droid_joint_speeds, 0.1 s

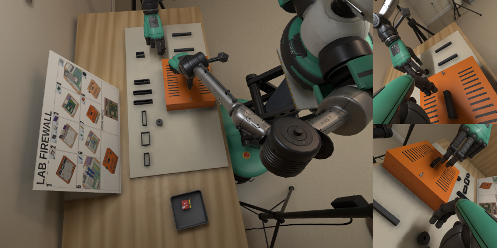R joints 94 50 -100 72 130 -70 -85, 543 -235 62, 1 0 -100, -9 100 0, 40, tips 15 19 124, 23 74 126, 7 74 125, -10 40 66, -22 39 59. L joints 113 31 -112 103 109 -39 -15, 461 -35 122, -1 2 -100, -21 98 2, 80, tips 15 1 124, 24 -93 126, 6 -95 125, -10 -41 66, -22 -39 59. Torso joints 232. Base. Camera 545 455 850, -8 -38 -92, -99 13 4

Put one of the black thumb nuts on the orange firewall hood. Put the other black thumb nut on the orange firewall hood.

[-0.01, 0.00, 0.00, 0.00, 0.00, 0.00, -0.01, 0.59, 0.000, 0.000, 0.000, 0.000, 0.000, 0.000, 0.000, 0.000, 0.000, 0.000, 0.000, 0.000, 0.000, 0.000, 0.000, 0.63, -0.04, -0.71, 0.28, -1.27, 0.34, 2.51, 0.36, 0.000, -0.041, 0.003, 0.000, 0.066, 0.000, 0.000, 0.035, 0.000, 0.000, 0.000, 0.000, 0.000, 0.000, 0.000, 0.001, 0.000, 0.000, 0.00]
